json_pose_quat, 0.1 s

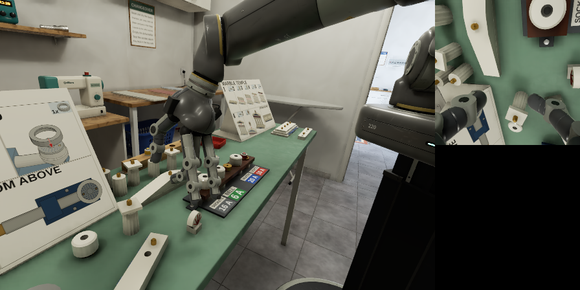R 603 -136 122, 36 -10 -93, -50 82 -28, 52, tips 0 -39 176, 30 125 157, 0 36 178, -30 125 157. Base. Camera 637 325 340, -29 -89 -34, -96 28 7
{"arm": {"position": [0.603, -0.136, 0.122], "rotation": [0.164, -0.281, 0.940, -0.100], "gripper": 0.052, "thumb": [0.000, -0.039, 0.176], "index": [0.030, 0.125, 0.157], "middle": [0.000, 0.036, 0.178], "ring": [-0.030, 0.125, 0.157]}, "base": [0.000, 0.000, 0.000]}

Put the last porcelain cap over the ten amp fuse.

{"arm": {"position": [0.646, -0.108, 0.120], "rotation": [0.138, -0.341, 0.926, -0.085], "index": [0.030, 0.125, 0.156], "middle": [0.000, 0.037, 0.178], "ring": [-0.030, 0.125, 0.156]}}
